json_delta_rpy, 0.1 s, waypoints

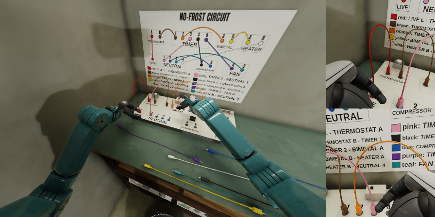R 620 -42 132, 35 61 -71, 87 -50 0, 13, tips 15 27 124, 16 67 125, 6 44 74. L 536 175 132, 31 -63 -71, -90 -44 0, 14, tips 15 -27 124, 16 -67 126, 6 -44 75. Base. Camera 147 8 524, 74 7 -66, 10 -100 0

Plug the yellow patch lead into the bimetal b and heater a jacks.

{"right": {"position": {"x": 0.1, "y": 0.1, "z": 0.0}, "grip": 0.13, "thumb": {"thumb_x": -0.2, "thumb_y": 0.1, "thumb_z": 0.0}, "index": {"index_x": 0.8, "index_y": 0.4, "index_z": -0.2}, "middle": {"middle_x": 0.0, "middle_y": 0.1, "middle_z": 0.2}}, "left": {"position": {"x": 0.3, "y": 0.0, "z": -0.6}, "rotation": {"roll": 0.0, "pitch": -0.2, "yaw": 0.1}, "grip": 0.13, "thumb": {"thumb_x": 0.5, "thumb_y": 0.6, "thumb_z": 0.0}, "index": {"index_x": -0.1, "index_y": 0.3, "index_z": 0.0}, "middle": {"middle_x": 0.0, "middle_y": 0.4, "middle_z": -0.2}}, "base": {"forward": -26.7, "left": -2.1, "turn_left": -1.5}}
